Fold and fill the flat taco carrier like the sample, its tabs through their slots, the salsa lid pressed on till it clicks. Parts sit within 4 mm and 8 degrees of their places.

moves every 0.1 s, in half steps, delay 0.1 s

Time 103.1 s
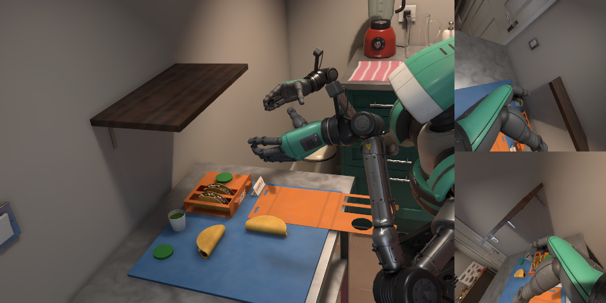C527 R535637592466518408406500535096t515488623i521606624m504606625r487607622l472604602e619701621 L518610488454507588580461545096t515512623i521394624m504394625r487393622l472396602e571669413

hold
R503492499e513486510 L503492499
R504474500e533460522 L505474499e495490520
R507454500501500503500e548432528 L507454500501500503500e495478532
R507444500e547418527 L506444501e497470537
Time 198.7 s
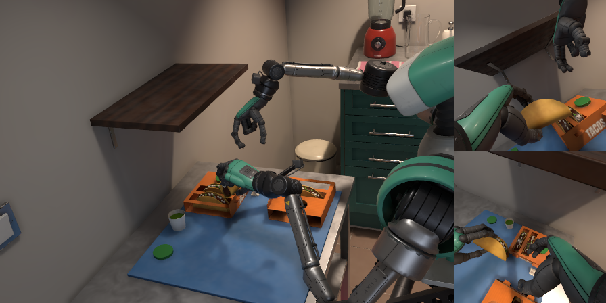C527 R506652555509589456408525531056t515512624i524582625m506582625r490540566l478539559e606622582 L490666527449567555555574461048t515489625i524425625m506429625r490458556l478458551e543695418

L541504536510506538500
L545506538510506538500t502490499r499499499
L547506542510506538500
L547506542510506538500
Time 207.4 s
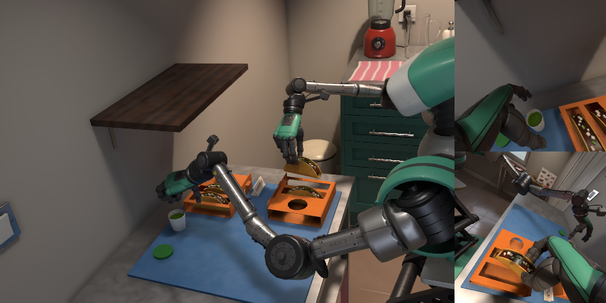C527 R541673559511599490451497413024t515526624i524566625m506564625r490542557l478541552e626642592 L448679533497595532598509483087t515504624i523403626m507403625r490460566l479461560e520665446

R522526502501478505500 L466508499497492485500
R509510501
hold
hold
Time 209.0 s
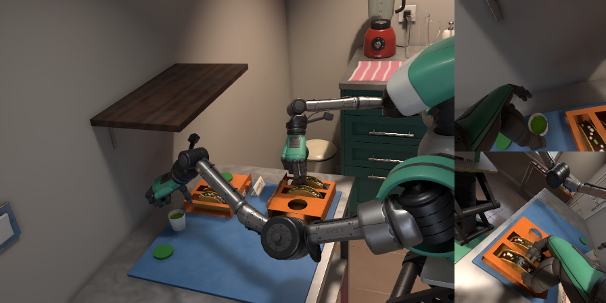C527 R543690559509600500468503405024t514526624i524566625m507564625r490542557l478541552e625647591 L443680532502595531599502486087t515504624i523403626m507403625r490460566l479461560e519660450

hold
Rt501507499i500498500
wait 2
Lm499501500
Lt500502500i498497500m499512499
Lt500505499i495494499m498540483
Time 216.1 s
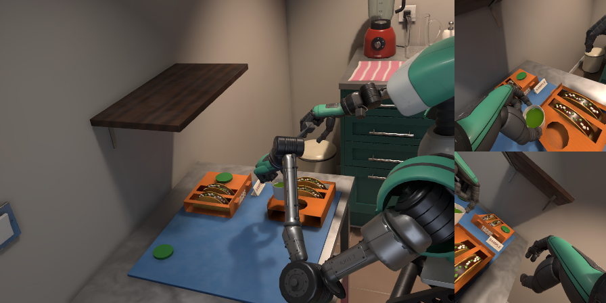C527 R555667584459590511413457523033t515523625i524571625m507570625r490541566l478539559e681634585 L528675533522595522565503424031t515486625i515426626m506456564r490458557l478459552e528682435

L534510501
L512504500500504500500
hold
hold
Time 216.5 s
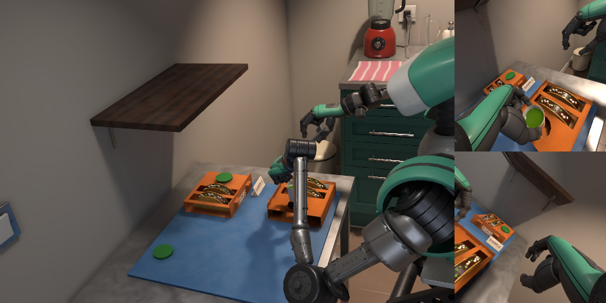C527 R555667584459590511413457523033t515523625i524571625m507570625r490541566l478539559e681634585 L534677533524595520561502420031t515486625i515426626m506456564r490458557l478459552e529683435

L500498500
hold
hold
L501512498
L502526497498500499500
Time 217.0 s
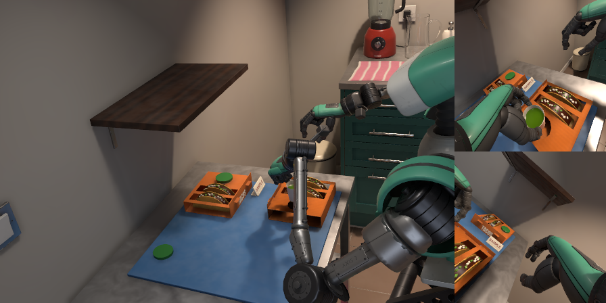C527 R555667584459590511413457523033t515523625i524571625m507570625r490541566l478539559e681634585 L534677533524595520560502420031t515486625i515426626m506456564r490458557l478459552e529683435

L503538495
L502542497498500499500
L501544498
L498542499
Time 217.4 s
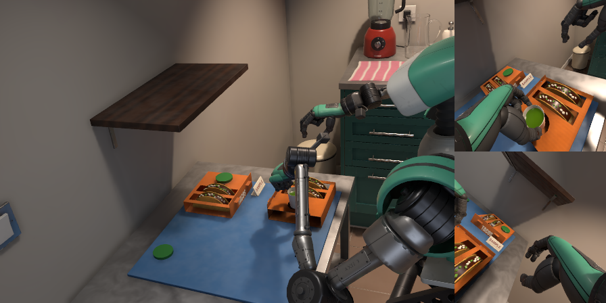C527 R555667584459590511413457523033t515523625i524571625m507570625r490541566l478539559e681634585 L534685532524595519560501420031t515486625i515426626m506456564r490458557l478459552e531686431

L500534500
L500524500
L500512500
L500504500
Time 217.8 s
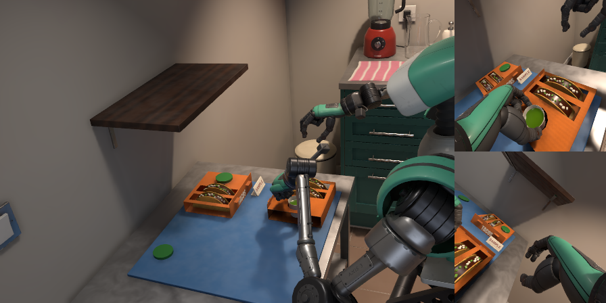C527 R555667584459590511413457523033t515523625i524571625m507570625r490541566l478539559e681634585 L534691532525595519560501420031t515486625i515426626m506456564r490458557l478459552e533688429

hold
hold
Rt500501500 L500502500t501496500i500504500
Lt500501500i500501500
L500504500i500499500
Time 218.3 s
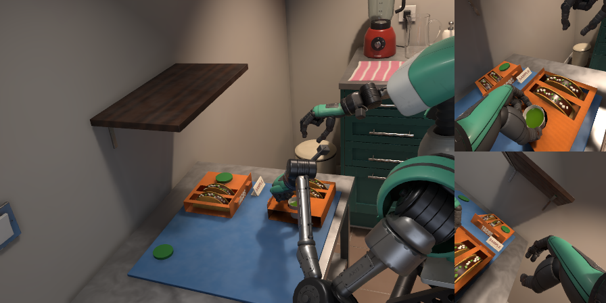C527 R555667584459590511413457523033t515523625i524571625m507570625r490541566l478539559e681634585 L534691532525595519560500420031t515486625i515425626m506456564r490458557l478459552e533688429

L500500500t500502500i501499500
L499482497t500503500i501498500
L494460494t500504500i500498500
L479452492501502503500t500508500i500490500m500501504r500501502l500501502
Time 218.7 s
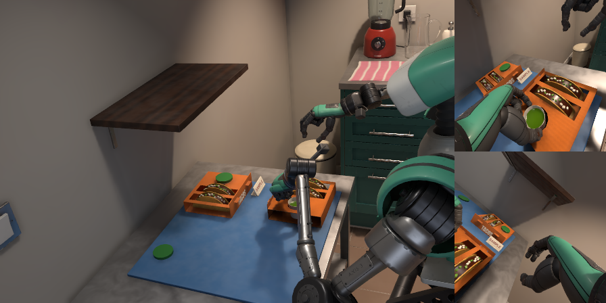C527 R555667584459590511413457523032t515523625i524571625m507570625r490541566l478539559e681634585 L534689532525595519560500420035t515489625i516423626m506456564r490458557l478459552e533687429

L460460488499504506500t500512500i500486500m500500506r500501504
L432478481495510513500t500515500i500483500m500501507l501503503
L409490474492514518500t500516498i500486499m500500505l501502503
L394496470493514519500t500509499i500489499m500500503r500500502l501501503
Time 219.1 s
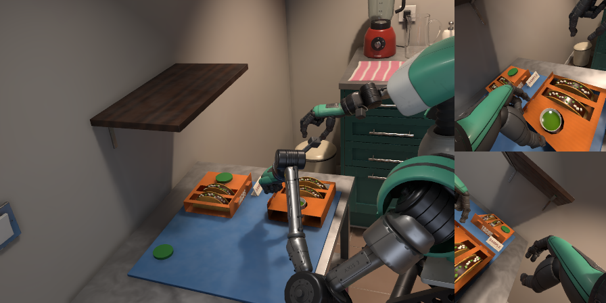C527 R555667584459590511413457523032t515523625i524571625m507570625r490541566l478539559e681634585 L521683528518597515555502417062t515507624i515403626m506457572r490459561l479461556e527681428

L391498468494512518500t500503500m500500502r500500502
L393500469492514521500r500500502l500500502
L393498469491518523500r500500502
L394498470490518524500r500500502
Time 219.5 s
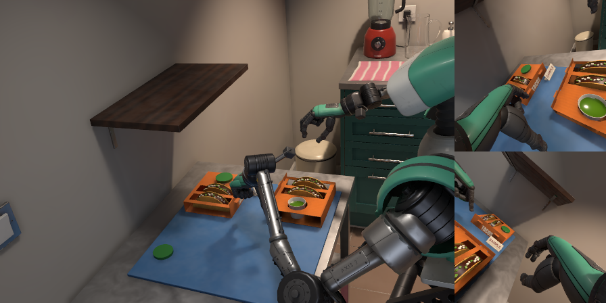C527 R555667584459590511413457523032t515523625i524571625m507570625r490541566l478539559e681634585 L499683522505600508545505411067t515509624i515398625m506457574r490459564l479462558e523675423

L393498469492518525500l500499501
L393500469492516525500r500501501
L393500469493516524500
L394504470492518525500
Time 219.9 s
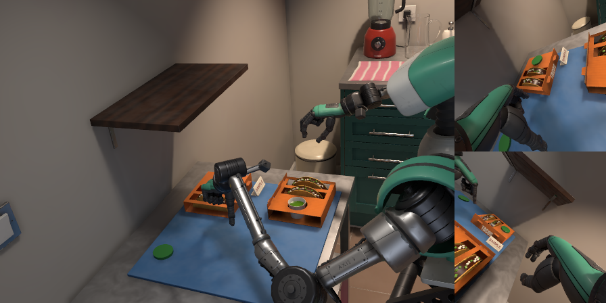C527 R555667584459590511413457523032t515523625i524571625m507570625r490541566l478539559e681634585 L476683515490599502533506406067t515509624i515399625m506457574r490460566l478461559e520670421

L394506470492518525500
L395512469491516523500
L395516469493514519500
L397524470493514519500
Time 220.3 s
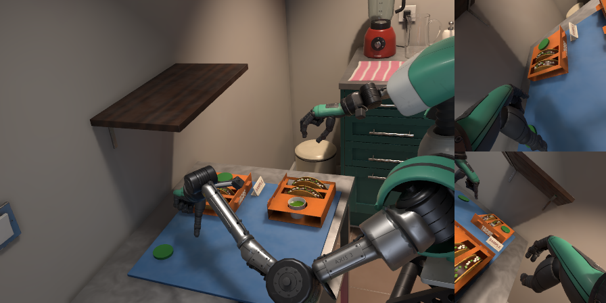C527 R555667584459590511413457523032t515523625i524571625m507570625r490541566l478539559e681634585 L457685509476597499523504403067t515509624i515399625m506457574r490460566l478461559e518667422

L402526473493514519500
L421524477494512518500
L445518484496508514500
L470510492497504510500
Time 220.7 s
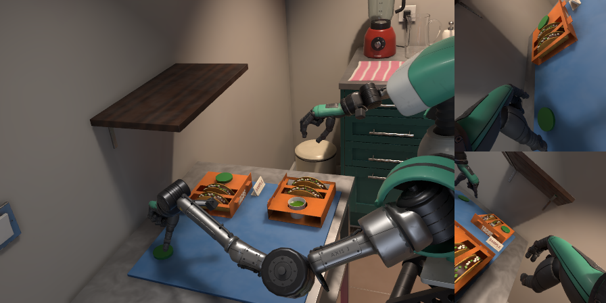C527 R555667584459590511413457523032t515523625i524571625m507570625r490541566l478539559e681634585 L438689504465594498513503401067t515509624i515399625m506457574r490460566l478461559e516663426

hold
hold
hold
hold
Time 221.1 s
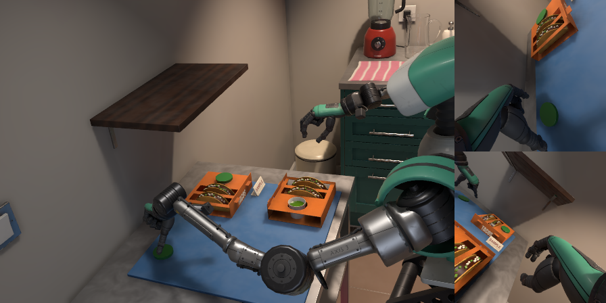C527 R555667584459590511413457523032t515523625i524571625m507570625r490541566l478539559e681634585 L436690503462593497512502401067t515509624i515399625m506457574r490460566l478461559e516662427

L501518503t500496500i500502500
L501534505t500493500i500504500
L503544506t500494500
L502538504t500494500
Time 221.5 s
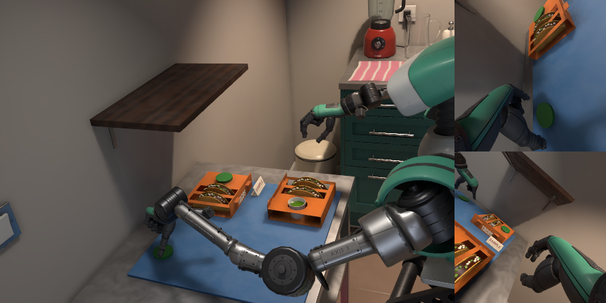C527 R555667584459590511413457523032t515523625i524571625m507570625r490541566l478539559e681634585 L436694504462593497512502401058t515504624i516405627m506457574r490460566l478461559e517663428

L502536501t500493500
L500530500t500493500
L500520500t500494500i500491498
Lt500494500
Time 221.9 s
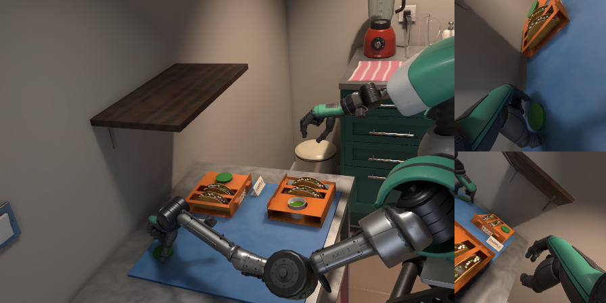C527 R555667584459590511413457523032t515523625i524571625m507570625r490541566l478539559e681634585 L436702504462593497512502401051t515496624i516405627m506457574r490460566l478461559e518666428

Lt500494500
Lt500494500
Lt501494501
Lt501494501
hold
Lt501496500
hold
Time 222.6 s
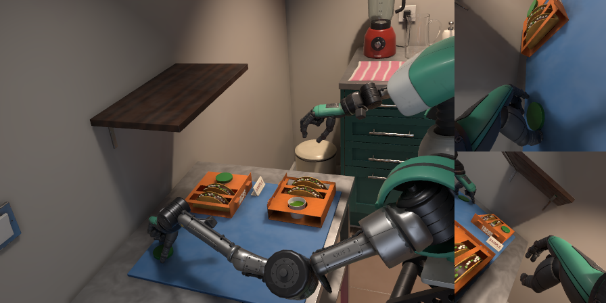C527 R555667584459590511413457523032t515523625i524571625m507570625r490541566l478539559e681634585 L436702504462593497512501401050t514493624i516399625m506457574r490460566l478461559e518666428

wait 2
Lt501497500i500503501
Lt501492500i500508502m500500498r500499498l501500498
Lt501488500i500511503m500500497r500500497
Lm500500497r500500497l501500497
Lt502490500i500506501m500500497r500500497
Lt502493499i500503500m500500497r500500497l501500498
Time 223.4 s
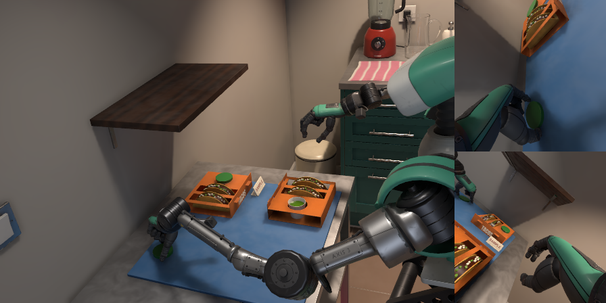C527 R555667584459590511413457523032t515523625i524571625m507570625r490541566l478539559e681634585 L436702504462593497512501401038t514486625i516411628m506457571r490460563l479461557e518666428

Lt502493499m500500497r500500497l500500498
Li500501499m500500497r500500497l500500498
R500502500 Lt502493499i500501499m500500497l500500498
Li500501499m500500497r500499498l500499498
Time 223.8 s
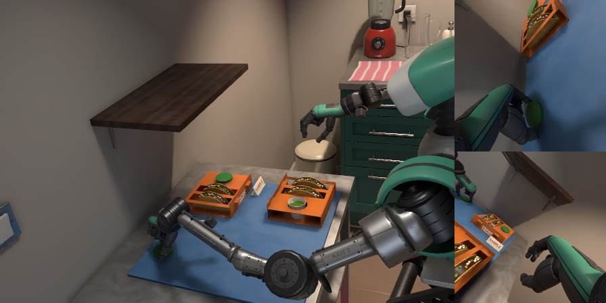C527 R555667584459590511413457523032t515523625i524571625m507570625r490541566l478539559e681634585 L436702504462593497512502401033t514484624i516415628m506457566r490460559l479460553e518666428

Li500501499m500500497r500499498
Li500501499m500499498l500499499
Li500501499r500499499l500499499
Li500501499m500499499
Li500501499r499499499l500499499
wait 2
Lt501493500i500500499r500499499
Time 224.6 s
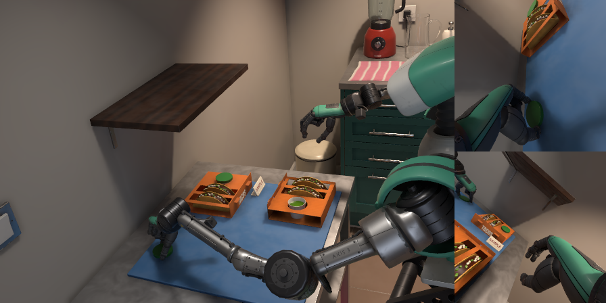C527 R555667584459590511413457523032t515523625i524571625m507570625r490541566l478539559e681634585 L436702504462593497512502401034t514483624i515415628m506455563r490458556l478458551e518666428

hold
hold
Lt501493499i500501499r500499500
Li500501499
Li500501499
Li500501499
hold
Li501501499
hold
hold
L500500500
L500498500
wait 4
R500500500
hold
hold
Lt500497500
Lt500501500i500499500
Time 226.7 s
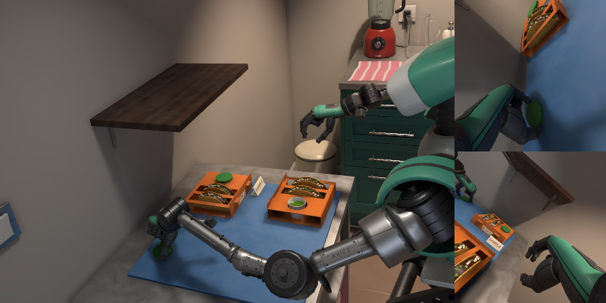C527 R555667584459590511413457523032t515523625i524571625m507570625r490541566l478539559e681634585 L436701504462593497512502401034t514483624i516415628m506455563r490457556l478458551e518666428

hold
Lt500501500i500497500
hold
hold
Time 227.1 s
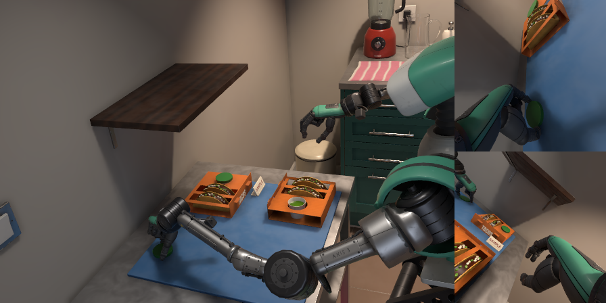C527 R555667584459590511413457523032t515523625i524571625m507570625r490541566l478539559e681634585 L436701504462593497512502401037t514485624i516412628m506455563r490457556l478458551e518666428

Lt501505500i500495499m500501504r500501502l500501501
L498500503t501510500i499491498m500502507r500502506l501502505
L496500507t501512500i499491498m500502507r500501504l500501504
L498500508m500500506r500503504l501502504
L499500506i500499499m500499504r500502503l501502503
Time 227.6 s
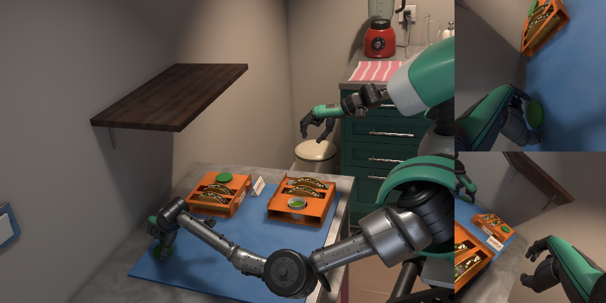C527 R555667584459590511413457523032t515523625i524571625m507570625r490541566l478539559e681634585 L436701505462593497512502401051t515496624i515403626m506457570r490459561l478460555e518666430

Li500501499m500499503r500502503l501501504
Lt500501500i500502499r500500502l500500502
Li500503500
Li500504500r500499501l500500501
